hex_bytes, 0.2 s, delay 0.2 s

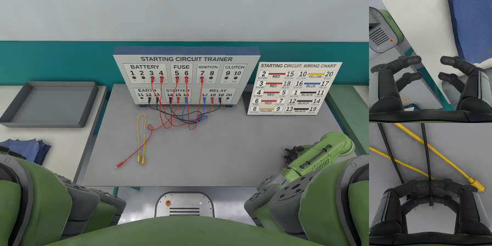R 555 774 222, -5 100 4, -55 1 -83, 0, tips 18 -8 129, 18 7 127, -18 12 130, -18 -11 129. L -641 617 155, 4 100 7, -89 1 45, 33, tips 19 25 131, 18 -24 131, -18 -24 131, -18 24 131. Base. Head 0 60. Camera 1592, 0 87 50, 100 0 0

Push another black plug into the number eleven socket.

7FF7FE7E1800800800FFF80680F7F48007F47F58007E87EA80080F7EA800800800800800800BD4800800800800800800800800800800800800800800800800800
